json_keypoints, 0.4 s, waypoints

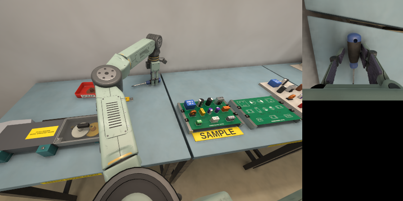R 836 -223 20, 0 0 -100, -100 -1 0, 46. Base. Head -17 45. Camera 234 -24 458, 68 -21 -71, -29 -96 0
{"arm": {"points": [836.2, -223.3, 140.2, 868.4, -223.0, 20.1, 802.9, -223.3, 20.4]}, "base": [0.0, 0.0, 0.000], "head": [-0.296, 0.786]}

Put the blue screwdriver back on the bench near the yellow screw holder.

{"arm": {"points": [836.1, -223.0, 147.5, 870.8, -223.0, 27.4, 800.4, -223.4, 27.7]}, "base": [-0.1, 0.1, 0.000]}
